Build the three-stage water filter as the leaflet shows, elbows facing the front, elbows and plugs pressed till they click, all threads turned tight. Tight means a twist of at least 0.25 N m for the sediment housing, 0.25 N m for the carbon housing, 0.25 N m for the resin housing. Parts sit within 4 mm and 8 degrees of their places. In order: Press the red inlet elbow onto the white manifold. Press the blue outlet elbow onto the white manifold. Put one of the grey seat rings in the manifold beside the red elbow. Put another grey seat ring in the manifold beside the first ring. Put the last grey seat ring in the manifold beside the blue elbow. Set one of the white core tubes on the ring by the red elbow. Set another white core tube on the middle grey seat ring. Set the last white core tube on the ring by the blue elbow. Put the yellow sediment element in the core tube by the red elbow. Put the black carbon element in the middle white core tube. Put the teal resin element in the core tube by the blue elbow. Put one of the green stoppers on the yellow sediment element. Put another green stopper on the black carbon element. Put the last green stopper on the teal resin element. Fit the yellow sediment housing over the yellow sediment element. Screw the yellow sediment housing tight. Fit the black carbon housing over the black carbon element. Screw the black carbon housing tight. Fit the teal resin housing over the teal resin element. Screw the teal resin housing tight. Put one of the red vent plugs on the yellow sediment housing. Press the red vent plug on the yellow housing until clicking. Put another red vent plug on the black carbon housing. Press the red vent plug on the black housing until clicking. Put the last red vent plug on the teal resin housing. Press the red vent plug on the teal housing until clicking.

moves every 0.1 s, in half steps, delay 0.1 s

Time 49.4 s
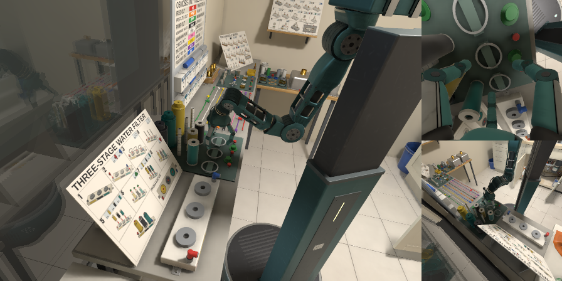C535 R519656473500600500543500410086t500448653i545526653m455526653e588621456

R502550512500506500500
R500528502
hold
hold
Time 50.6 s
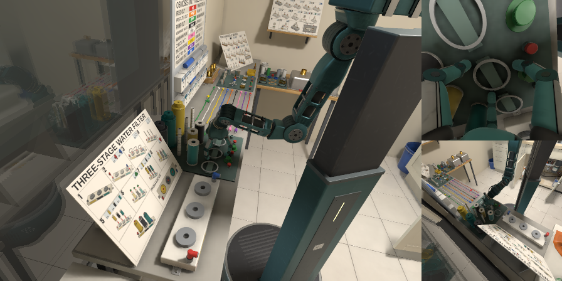C535 R519672476500600500537500407087t500448653i545526652m455526652e591622456

hold
Rt500503500i498499500m502499500
Rt500505500i496497500m504498500
hold
Rt500505500m504497500
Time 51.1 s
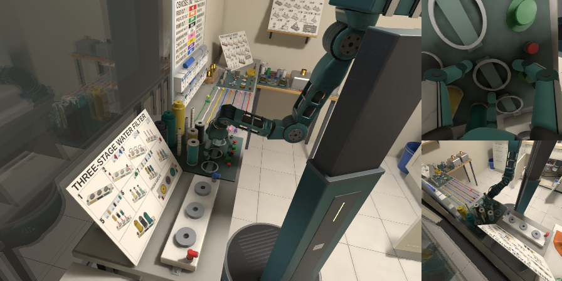C535 R519672476500600500537500407083t500452653i544526652m456525652e591622456

Rt500505500i496497500m504497500
Rt500505500m504497500
Rt500505500i496498500m504498500
Rt500506500i496498500m504498500
Rt500506500i496498500m504498500
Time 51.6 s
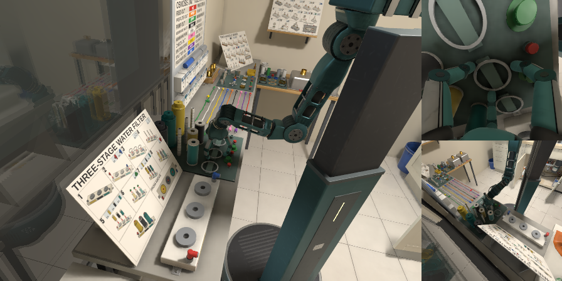C535 R519672476500600500537500407075t500457653i541524652m460523652e591622456

Rt500506500i496498500m504498500
Rt500502499i499499500m501499500
Rt500505498i494497499m506497499
Rt500506498i492496499m508496499
Rt500506499
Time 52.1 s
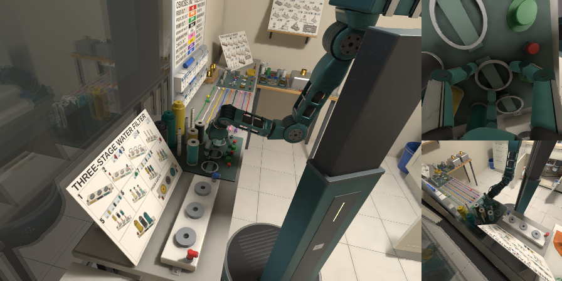C535 R519672476500600500537500407070t500461653i540523652m462522652e591622456

hold
hold
R502486500
R502468498
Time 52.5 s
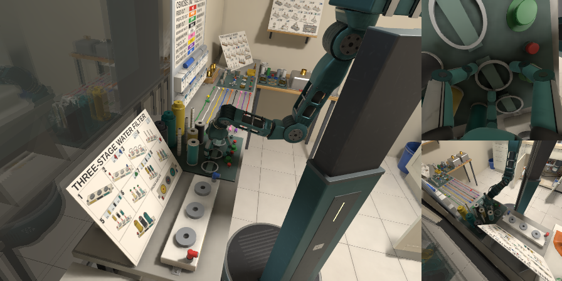C535 R519672476500600500537500407068t500462653i539523652m462522652e591622456

R499446494500496500500
R496430488500492500500
R494416471500484500500
R490412453500476500500
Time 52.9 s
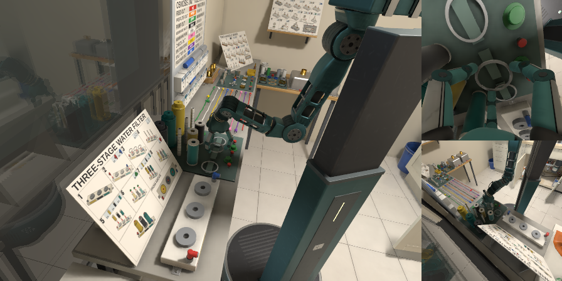C535 R519661474500600500541500409068t500462653i539523652m462522653e590622456

R485422437500468500500
R484440429500464498500
R484458424500462498500
R485470421500460500500
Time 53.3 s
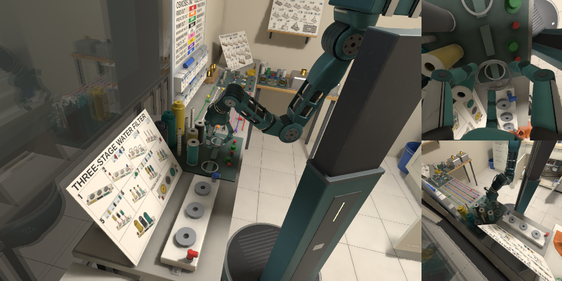C535 R516646462500600500560500420068t500462653i539523652m462522653e585621453

R485480421500460500500
R483486422498462500500
R483492420498462500500
R483496420498462500500
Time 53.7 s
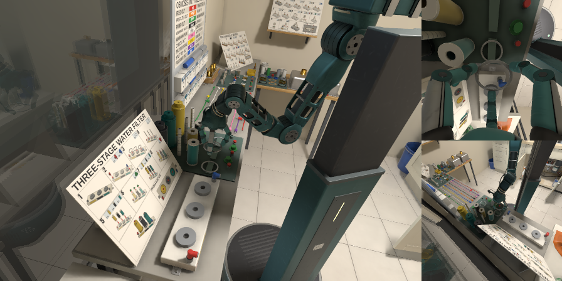C535 R513642445500600500580500440068t500462653i539523652m462522653e582619449

R483502418500460500500
R483504418500460500500
R484506415498462500500
R482506412498462500500
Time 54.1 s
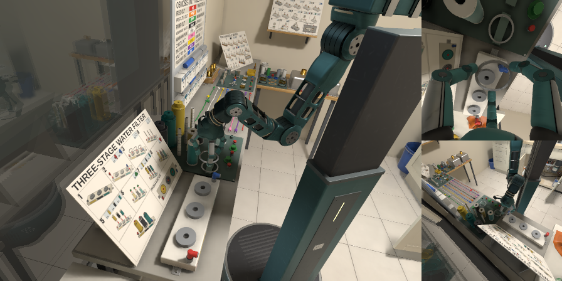C535 R509642428500600501593500464068t500462653i539523652m462522653e579618444

R480506410498462500500
R479508408498462500500
R481508406498462500500
R481510402500460500500i492497499m508496498
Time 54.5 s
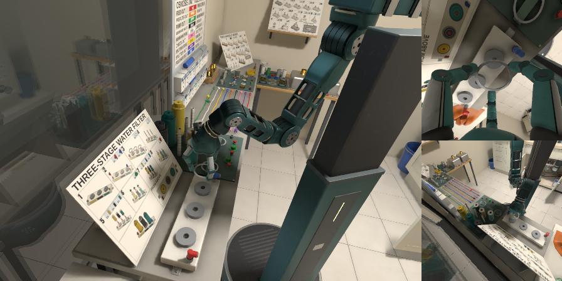C535 R505644410500600500600500491068t500462653i539523652m462522653e575615438

R480510400500460500500
R480512398498462500500
R477516394498462502500
R477522394498462502500
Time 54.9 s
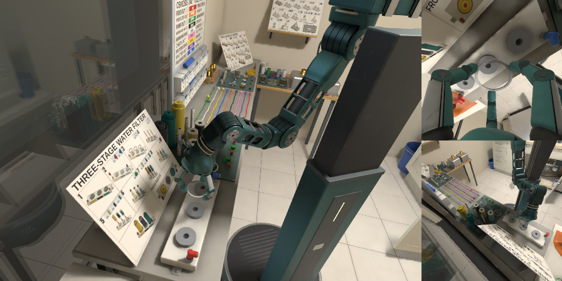C535 R501646389501600501598499519068t500461653i539523652m462522652e570610429

R478528396498464500500
R478534400498466500500i492497499m508497499
R482542416498472500500
R487548437498480502500i492497499m508497499
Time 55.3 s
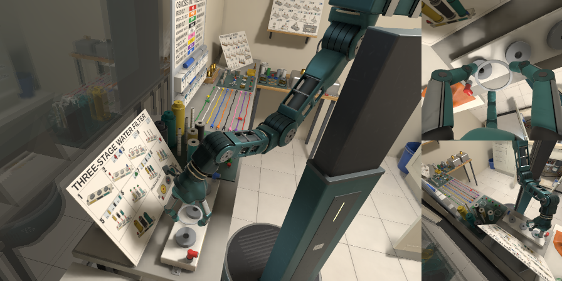C535 R497652368501600501590499543068t500461653i539523652m462522652e564602419

R491546465498488502500i492497499m508497499
R496538486i492497499m508497499
R498522498i492497499m508497499
Ri492497499m508497499
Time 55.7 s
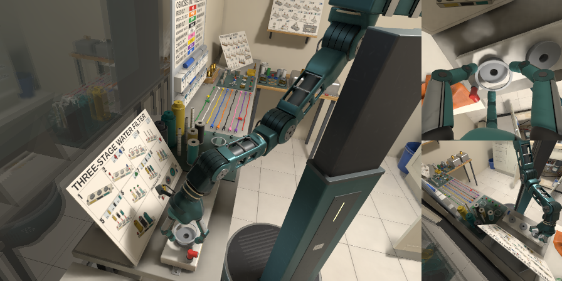C535 R496660361500600501587500549068t500461653i539523652m462522652e560595413

Ri492497499m508497499
Ri492497499m508497499
Ri492497499m508497499
R500504502i492497499m508497499
R500510502i492497499m508497499
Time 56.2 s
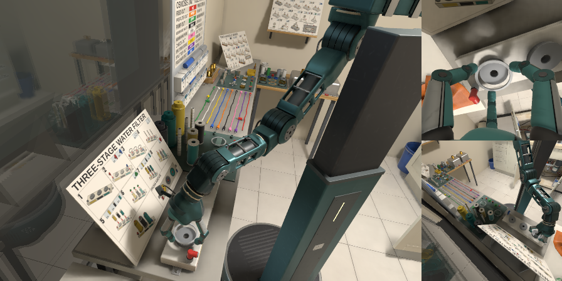C535 R495661361500600500587500549068t500461653i539523652m462522652e560595413

R500514502i492497499m508497498
R500514500i492497499m508497498
R500514500i492497499m508497498
R502514500i492497499m508497499
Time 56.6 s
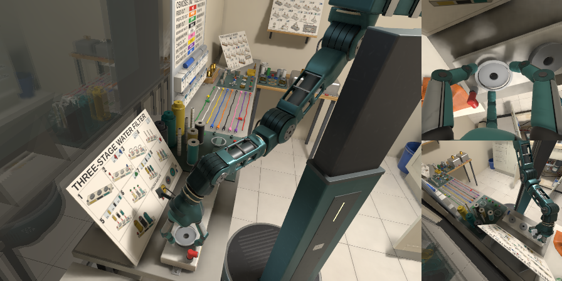C535 R495664361500600500587500549068t500461653i539523652m462522652e560595413

R500508500i492497499m508497499
Ri492497499m508497499
Ri492497499m508497499
R500500500i492497499m508497499
Rt500504499i494498499m506498499
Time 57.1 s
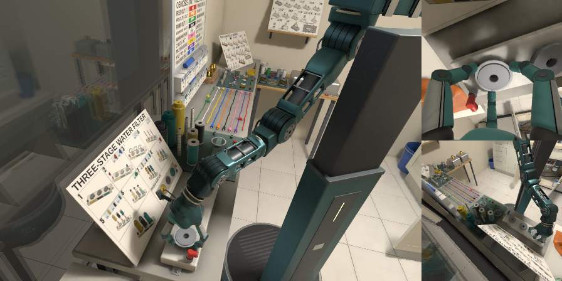C535 R495666361500600500587500549069t500461653i540523652m462522652e559595413

Rt500501500i498499500m502499500
Rt500499500i501500500m499500500
Rt500499500i501501500m499501500
Rt500498500i502501500m498501500
Rt500498500i502501500m498501500
Rt500493500i505503500m495503500
Rt500491500
Ri502501500m498501500
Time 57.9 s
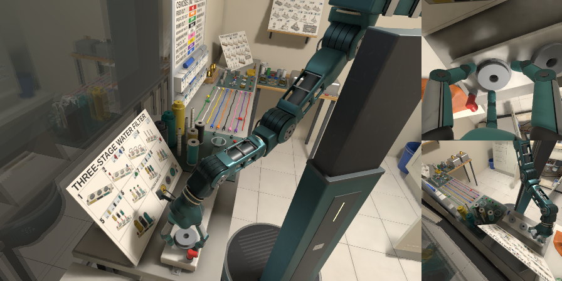C535 R495666361500600500587500549076t500458653i542524652m459524652e560595413

Ri499500500
R500496500t500497500i500500501m499501500
R500482500i501500500
R500462502
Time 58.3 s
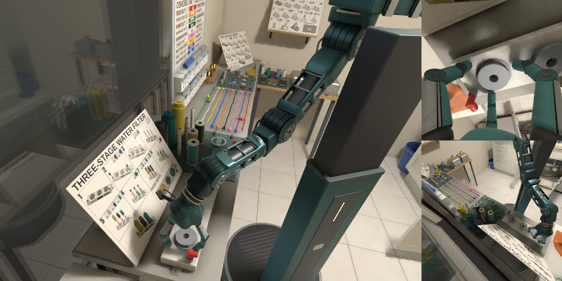C535 R495666361500600500587500549084t500450653i544526652m457525652e560595413

R504442516500504500500
R507430533500508500500
R515434563500514498500
R518442584500520498500
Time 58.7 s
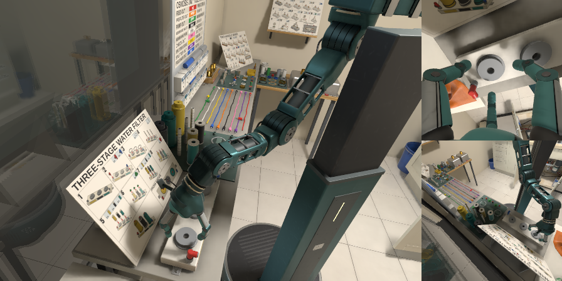C535 R496655364499600500588501547087t500449653i545526652m456526652e562599416

R522458600502524498500
R521468606502526500500
R523478610502530500500
R523484610502532498500
